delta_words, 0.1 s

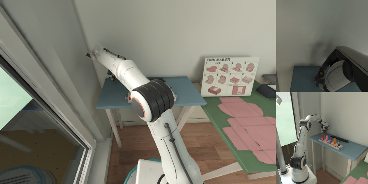R -196 455 686, -14 98 11, 46 -3 89, 8, tips 22 44 176, 22 85 178, 9 62 98, -14 57 87, -30 57 78. Base. Camera 515, 0 67 74, 100 0 0

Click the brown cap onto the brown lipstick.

R right 41 up 20 near 15 ccw 1 close 8t501515496i502486495m500500496r500501496l500501497
